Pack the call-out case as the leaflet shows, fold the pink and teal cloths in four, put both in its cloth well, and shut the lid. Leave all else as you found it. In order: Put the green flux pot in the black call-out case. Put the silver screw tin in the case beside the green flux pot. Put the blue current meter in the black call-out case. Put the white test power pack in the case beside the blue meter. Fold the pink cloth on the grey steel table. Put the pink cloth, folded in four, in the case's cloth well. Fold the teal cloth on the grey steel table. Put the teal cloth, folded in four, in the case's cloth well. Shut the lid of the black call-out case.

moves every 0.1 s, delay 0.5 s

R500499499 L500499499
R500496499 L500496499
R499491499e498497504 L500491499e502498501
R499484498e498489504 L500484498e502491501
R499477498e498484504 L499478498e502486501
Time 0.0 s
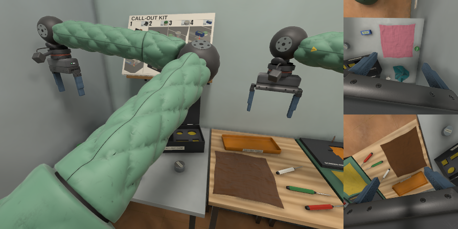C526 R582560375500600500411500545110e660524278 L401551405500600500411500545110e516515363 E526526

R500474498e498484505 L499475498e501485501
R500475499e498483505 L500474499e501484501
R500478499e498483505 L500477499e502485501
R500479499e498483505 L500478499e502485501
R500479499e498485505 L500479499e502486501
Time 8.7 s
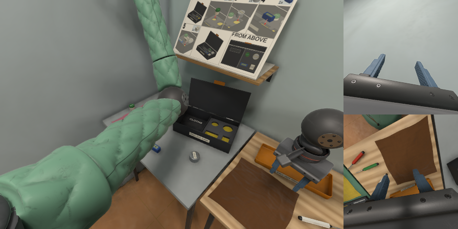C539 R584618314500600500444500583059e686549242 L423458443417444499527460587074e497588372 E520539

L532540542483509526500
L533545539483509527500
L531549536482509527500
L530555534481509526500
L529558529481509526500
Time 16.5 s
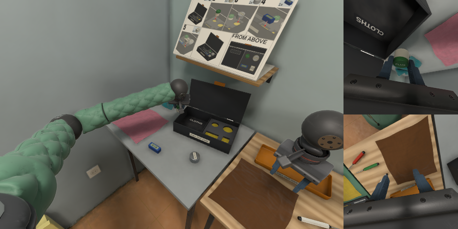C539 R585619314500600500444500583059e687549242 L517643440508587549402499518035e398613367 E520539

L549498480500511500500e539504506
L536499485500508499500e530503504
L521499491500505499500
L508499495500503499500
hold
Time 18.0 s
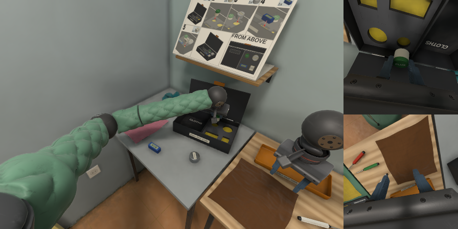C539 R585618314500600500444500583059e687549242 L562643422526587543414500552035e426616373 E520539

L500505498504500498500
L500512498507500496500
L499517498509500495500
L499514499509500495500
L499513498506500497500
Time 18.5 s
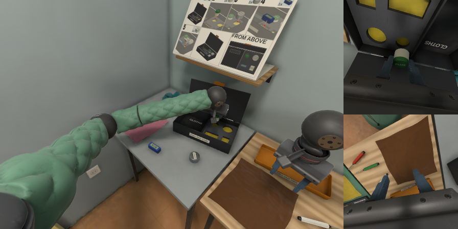C539 R585618314500600500444500583059e687549242 L562643422526587543414500552035e425616373 E520539

L499510499
L498506498
L497502496
L497500497498500500500
L498500499496500502500
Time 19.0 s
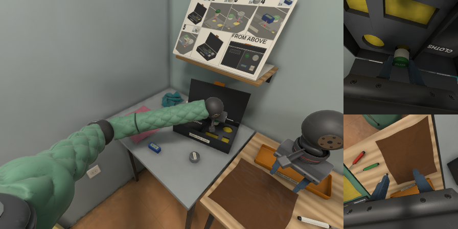C539 R585618314500600500444500583059e687549242 L562651422532578554414499552035e421623369 E520539

L500501501493500504500
L501502502492500505500
L500503502493500504500e513494506
L500503501495500503500
hold
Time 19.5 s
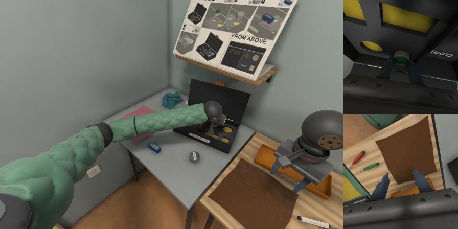C539 R585618314500600500444500583059e687549242 L562654421531580552414500552035e421623368 E520539

hold
hold
L499500499500500500510
L499500499500500500507
hold
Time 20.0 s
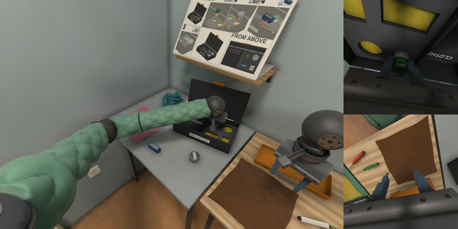C539 R585618314500600500444500583059e687549242 L562655422525587543414500552035e426621371 E520539

hold
L499494500
L499487500
L497478497
L493469492
L485472480500500500512
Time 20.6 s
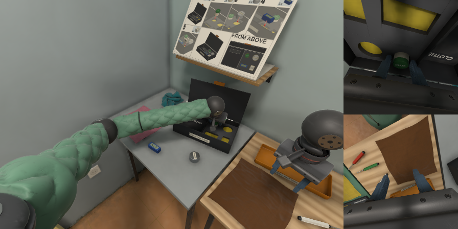C539 R585618314500600500444500583059e687549242 L562656422526587543414500552042e426621370 E520539

L473485462e476499496
L464495450499500500522e465504490
L461498445e463506487
L460499443500500500510e463507486
L460499443e464506485
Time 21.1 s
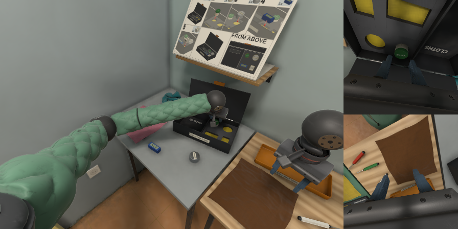C539 R585618314500600500444500583059e687549242 L559645418526587543414500552042e423618372 E520539

L462499446499500500509e467505485
L465499450e470503485
L472499461
L479499472
L488499485500500501500
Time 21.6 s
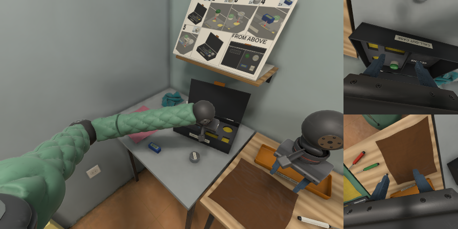C539 R585618314500600500444500583059e687549242 L542643393526586543415500552074e406619367 E520539

L495500494
L499499498500500500503
L500499499
hold
hold
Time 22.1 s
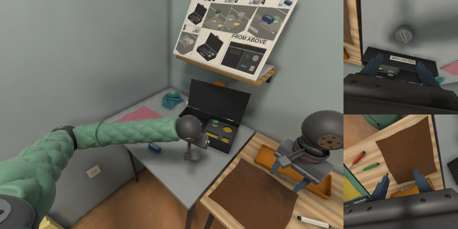C539 R585619315500600500444500583059e687549243 L527643372526587543414500552083e391621360 E520539

hold
L499506499500500500495
L500515499500500500486
L500524499
L500530498
L499531498e496510492
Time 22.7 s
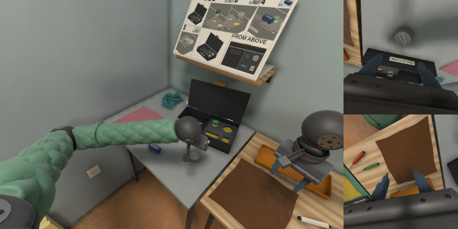C539 R585619314500600500444500583059e687549243 L527643372526587543414500552086e390621360 E520539

L499524499
L499519499
L499515499
L499508500
hold
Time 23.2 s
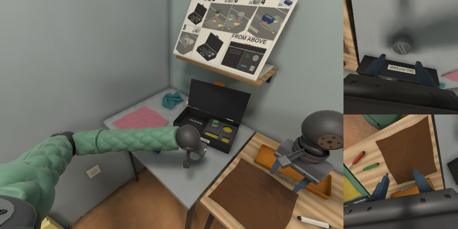C539 R585619314500600500444500583059e687549243 L527657371525587543414500552072e389626356 E520539

L499499499
L499499499500500499470
hold
hold
hold
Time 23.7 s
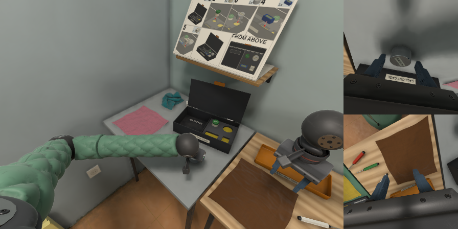C539 R585619315500600500444500583059e687549243 L527663372525587543414500552072e388628354 E520539

hold
hold
L499498499500500500492
hold
hold
hold
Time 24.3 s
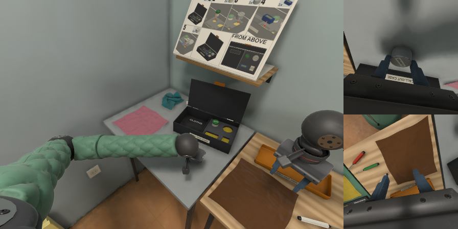C539 R585619315500600500444500583059e687549243 L527663371526587543414500552048e388628353 E520539

L499492499
L500483500
L502472502
L506463505e513487516
L518461514
L530466524
L540476533
L543487536e546495519
L546494538e547496517
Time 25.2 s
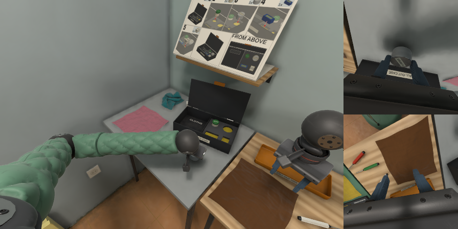C539 R585618315500600500444500583059e687549243 L528655372526587543415500552048e391625357 E520539

L545497537e546497514
L545499537
L544499537
L543499536
L538499532
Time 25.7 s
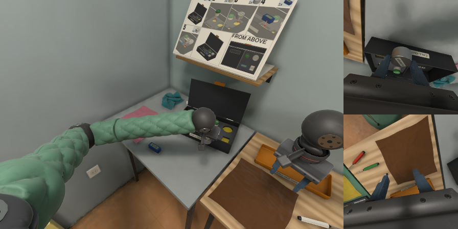C539 R585619314500600500444500583059e687549242 L547643387526587542414500552048e412621368 E520539

L528499524e532494505
L516499514
L506499506
hold
L498498500
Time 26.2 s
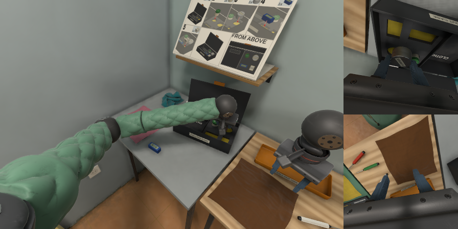C539 R585618314500600500444500583059e687549242 L571643407526587542414500552048e436619372 E520539

hold
L499500500
L499506499503500499500
L498513499506500497500
L498516498507500496500
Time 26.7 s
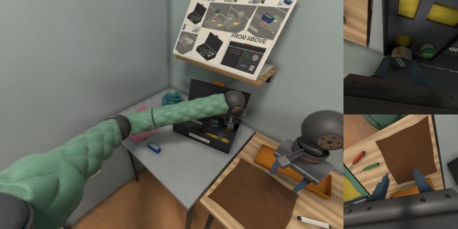C539 R584618314500600500444500583059e686549243 L578643412526587542414500552048e440618373 E520539

L498516498507500496500
L499512498505500497500
L499510499
L498505497
L497502496
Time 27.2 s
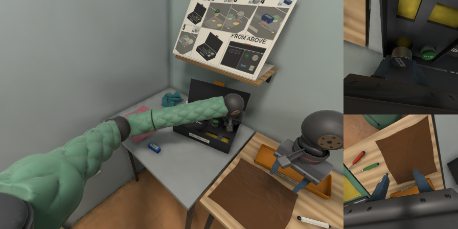C539 R585619314500600500444500583059e686549243 L577647412528584547414500552048e437622371 E520539

L497500497498500500500
L498501499497500502500
L500502501495500503500
L500502501494500503500e512494504
L500502501495500503500
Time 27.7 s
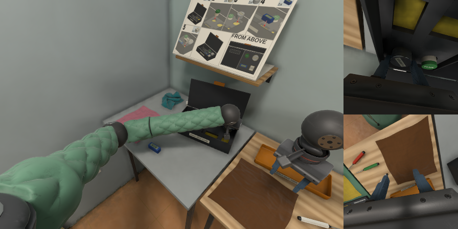C539 R585618314500600500444500583059e686549242 L577653411531580552414499552048e435625369 E520539

L500502501496500502500
hold
hold
L498501500500500501510
L499500500500500501505
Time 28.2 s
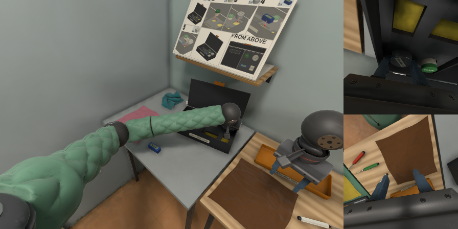C539 R585618314500600500444500583059e686549243 L577655412528584546414500552048e438624370 E520539

hold
hold
L498498500
L498491499
L498483499500501500500
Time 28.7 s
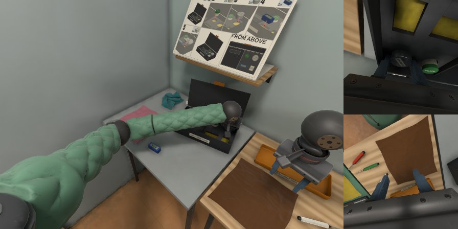C539 R585619314500600500444500583059e687549243 L578655412526586543414500552048e439623371 E520539

L495473498500502500500
L488469497500505501503
L469478492499514505500
L449491486498524509500e451482505
L437498483497529510500e440480502
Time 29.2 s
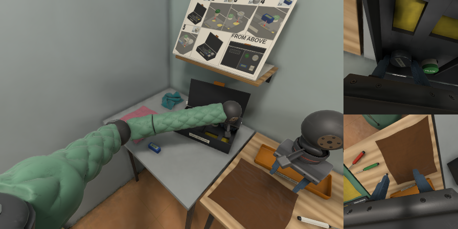C539 R585619314500600500444500583059e686549242 L578654412526587543415500552053e439622371 E520539

L434499482497530511500e439479498
L434500481498531511500e440479494
L433500481498531511500e443477492
L434500481497531511503
L434499482497531511504
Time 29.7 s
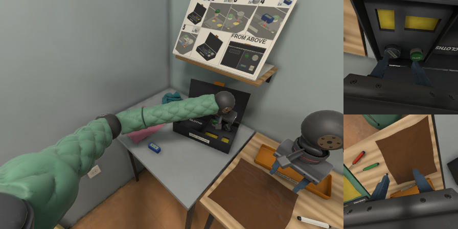C539 R584619314500600500444500583059e686549243 L565644409527589537427494568056e426615374 E520539

L431500482497531512500
L431500482497531512500
L432499483497531511500
L432499483497530511500
L437500484497528511500
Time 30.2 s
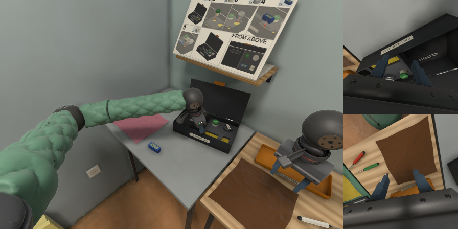C539 R585618314500600500444500583059e687549242 L528644399524596517482487598059e388600369 E520539

L443500485498526510503e469480482
L459499489499519507500
L474498494499512505500
L488499497
hold
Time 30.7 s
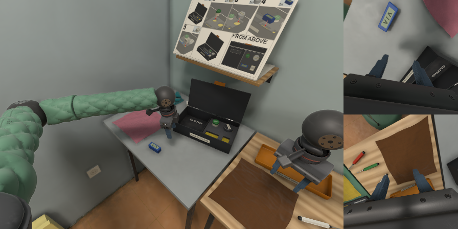C539 R585618314500600500444500583059e688549242 L492644390509600503539494592060e363588358 E520539

hold
hold
hold
hold
hold
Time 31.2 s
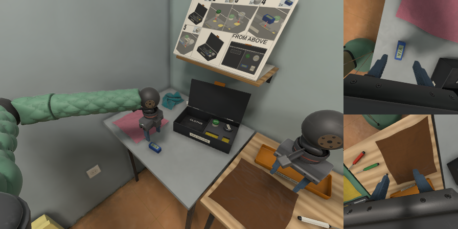C539 R585618315500600500444500583059e688549243 L477645387500600500561500579063e355583353 E520539

hold
L501499498
hold
L501498499
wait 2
L500506498500501500495
